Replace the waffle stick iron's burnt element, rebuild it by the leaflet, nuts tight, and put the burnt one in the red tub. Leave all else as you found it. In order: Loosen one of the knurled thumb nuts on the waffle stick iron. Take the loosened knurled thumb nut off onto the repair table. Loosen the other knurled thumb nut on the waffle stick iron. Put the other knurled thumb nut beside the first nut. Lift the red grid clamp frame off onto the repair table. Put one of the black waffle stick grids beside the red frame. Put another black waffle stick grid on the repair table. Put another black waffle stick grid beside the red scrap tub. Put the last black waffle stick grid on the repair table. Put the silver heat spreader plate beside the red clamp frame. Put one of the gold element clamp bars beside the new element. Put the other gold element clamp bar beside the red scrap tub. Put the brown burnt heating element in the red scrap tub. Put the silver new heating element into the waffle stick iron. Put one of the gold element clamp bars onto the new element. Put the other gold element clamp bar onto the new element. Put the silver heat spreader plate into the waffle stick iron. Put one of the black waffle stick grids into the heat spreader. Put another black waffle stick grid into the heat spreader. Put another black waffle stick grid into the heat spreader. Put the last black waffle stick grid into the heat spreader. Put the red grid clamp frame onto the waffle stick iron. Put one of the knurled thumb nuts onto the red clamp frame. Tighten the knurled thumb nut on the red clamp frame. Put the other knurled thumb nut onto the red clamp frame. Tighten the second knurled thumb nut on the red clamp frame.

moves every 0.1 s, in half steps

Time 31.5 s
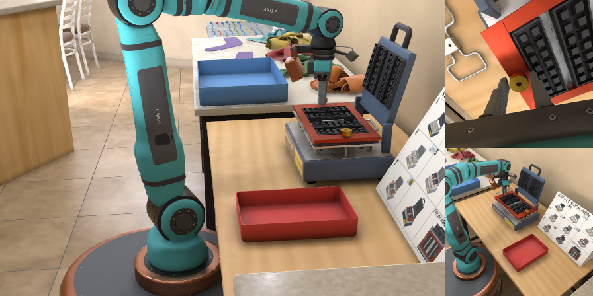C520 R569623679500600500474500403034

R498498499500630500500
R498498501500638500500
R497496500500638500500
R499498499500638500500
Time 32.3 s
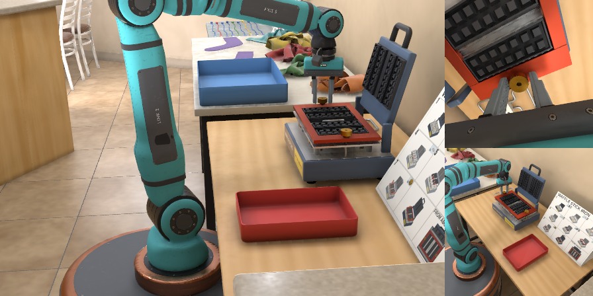C520 R569623679500600500403500524034

R498498499500640500500
R497498499500638500500
R497498500500638500500
R497496500500638500500
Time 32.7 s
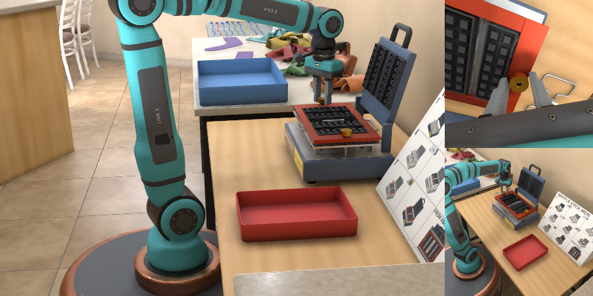C520 R569623679500600500450500587034

R498496499500638500500
R498498499500638500500
R498498500500638498500
R498498500500640498500
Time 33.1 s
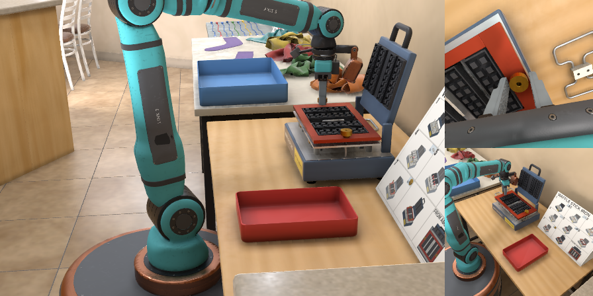C520 R569623679500600500517500599034

R498498499500640500500
R497498499500640500500
R497498500498638501500
R497498500499638502500
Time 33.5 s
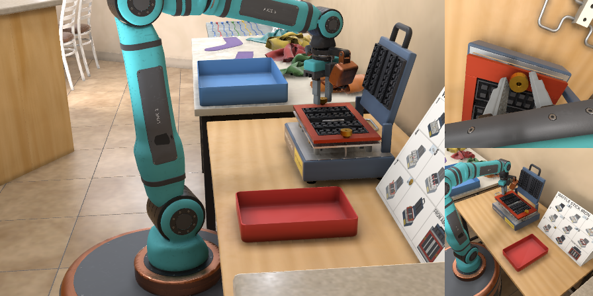C520 R569623679500600500588500548034

R498498499500638500500
R498498499500638500500
R498496500500638500500
R498496500500616500500
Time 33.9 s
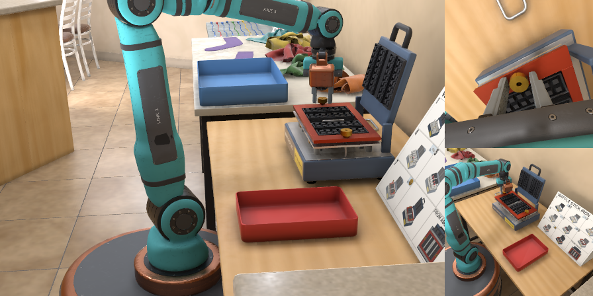C520 R569623679500600500596500471034

R498498499500574500500
hold
hold
hold
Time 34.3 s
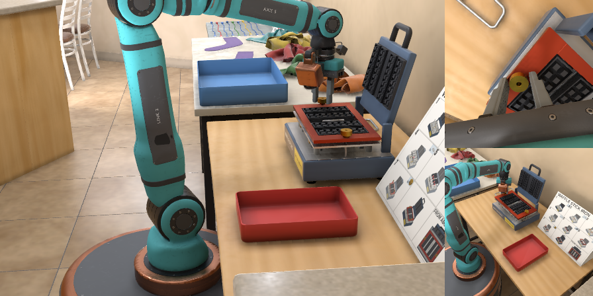C520 R569623679500600500581500442034

hold
R498498501500500500466
hold
hold
hold
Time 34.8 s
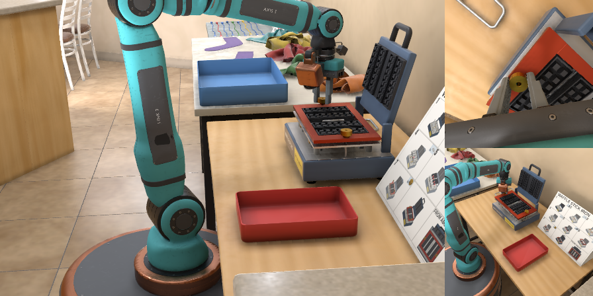C520 R569623679500600500581500442027

R498498501500492500500
R498496501500454500500
R498496501500412500500
R498496501500378500500
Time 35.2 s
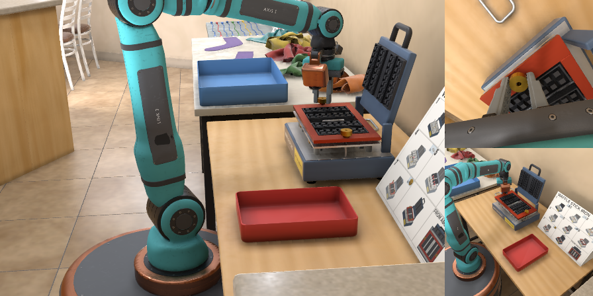C520 R569623679500600500594500467027

R498496501500366500500
R498496500500360500500
R498496500500360500500
R498496500500360500500
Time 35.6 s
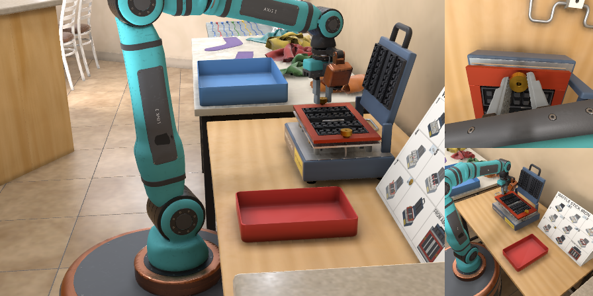C520 R569623679500600500590500544027

R497496501500360500500
R497496501500360500500
R497496500500360500500
R497496500500360500500
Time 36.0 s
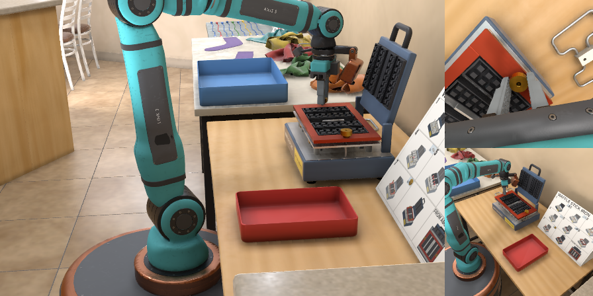C520 R569623679500600500531500595027

R497496499500362500500
R496496501500362500500
R496494500500362500500
R496494499500360500500
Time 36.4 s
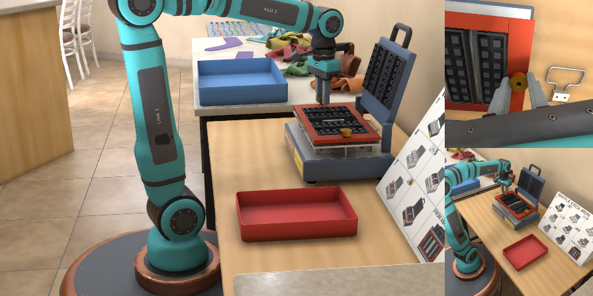C520 R569623679500600500454500589027

R496494499500360500500
R498494499500360500500
R499494499500362500500
R497494499500362500500
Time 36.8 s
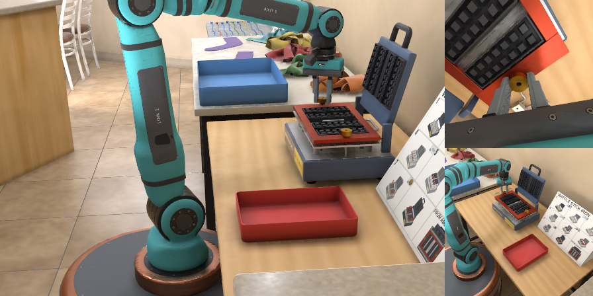C520 R569623679500600500404500529027

R497494499500362500500
R498494498500362500500
R498494498500360500500
R498494498500360500500
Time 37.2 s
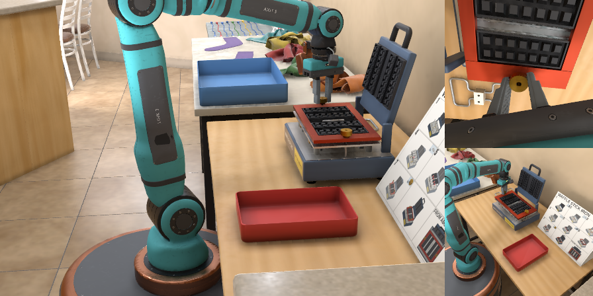C520 R569623679500600500413500451027

R498494499500360500500
R498494499500362500500
R499496499500370500500
R497496499500406500500
